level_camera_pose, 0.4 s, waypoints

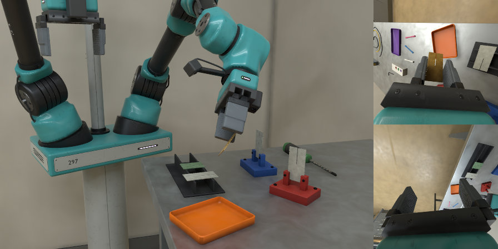R -225 6 685, 0 100 0, 81 0 58, 94. L 78 153 608, -23 75 -61, -21 58 79, 36. Camera 303, 0 23 97, 100 0 0
R444502421500600500581500558094 L520538402477575439479558579036

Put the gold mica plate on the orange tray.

R444501421500600500581500558094 L512548387460568438435527571033
